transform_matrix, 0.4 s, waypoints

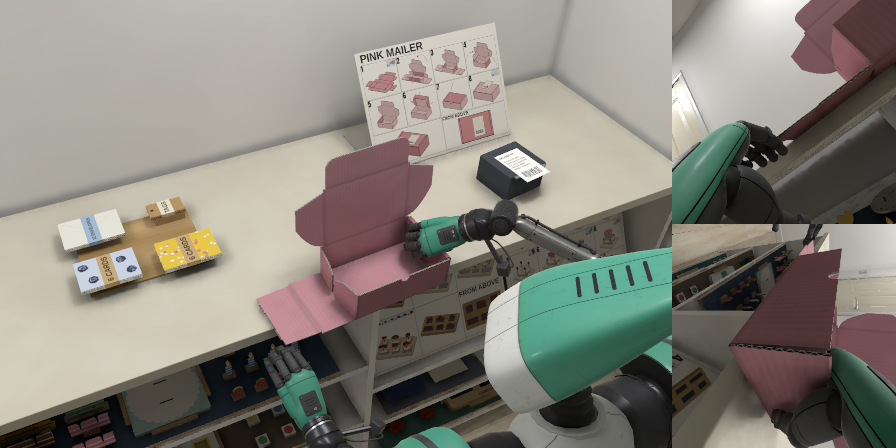R 699 -116 822, 70 2 -71, -3 100 1, 4, tips 13 36 123, 20 55 124, 4 56 124, -13 56 122, -27 56 109. L 555 253 755, 88 9 -46, -46 -2 -89, 70, tips 15 -4 125, 21 -89 125, 4 -89 125, -12 -90 122, -27 -90 109. Base. Camera -242 546 1890, 67 -33 -66, -42 -91 2
right matrix: -0.712 -0.026 0.701 0.699 -0.014 1.000 0.024 -0.116 -0.702 0.007 -0.712 0.822; gripper: 0.004; thumb: 0.013 0.036 0.123; index: 0.020 0.055 0.124; middle: 0.004 0.056 0.124; ring: -0.013 0.056 0.122; little: -0.027 0.056 0.109
left matrix: 0.085 -0.459 0.885 0.555 -0.996 -0.015 0.088 0.253 -0.027 -0.889 -0.458 0.755; gripper: 0.070; thumb: 0.015 -0.004 0.125; index: 0.021 -0.089 0.125; middle: 0.004 -0.089 0.125; ring: -0.012 -0.090 0.122; little: -0.027 -0.090 0.109
base: 0.000 0.000 0.000

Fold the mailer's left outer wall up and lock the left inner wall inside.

right matrix: -0.700 -0.028 0.713 0.701 -0.017 1.000 0.023 -0.118 -0.714 0.004 -0.701 0.806; gripper: 0.000; thumb: 0.019 0.063 0.111; index: 0.020 0.041 0.118; middle: 0.004 0.049 0.121; ring: -0.012 0.053 0.120; little: -0.027 0.055 0.109
left matrix: 0.091 -0.481 0.872 0.567 -0.996 -0.029 0.088 0.223 -0.018 -0.876 -0.482 0.812; ring: -0.012 -0.089 0.122; little: -0.028 -0.092 0.109
